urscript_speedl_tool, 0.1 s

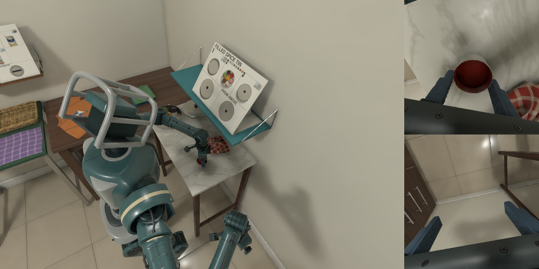R 143 880 265, 14 99 9, -51 0 86, 110. L 16 1024 726, 6 100 -1, -2 1 100, 61. Base. Camera 1084, 1 74 67, 100 -1 0

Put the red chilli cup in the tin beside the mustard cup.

speedl(in_tool([0.000, 0.000, 0.000, 0.00, 0.00, 0.00]), a=5) # right
rq_move(0) # right
speedl(in_tool([0.038, 0.115, -0.121, 0.00, 0.00, 0.00]), a=5) # left
rq_move(125) # left
set_base([0.000, 0.000, 0.00])
